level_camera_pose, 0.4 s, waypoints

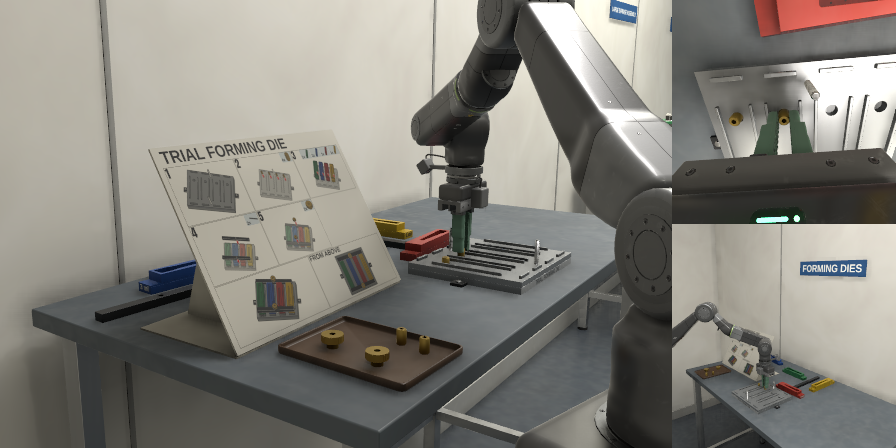R 237 313 1284, 0 100 0, 59 0 80, 12. Base. Camera 358, 0 21 98, 100 0 0
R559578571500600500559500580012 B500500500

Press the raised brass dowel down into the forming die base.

R559578571500600500559500580027
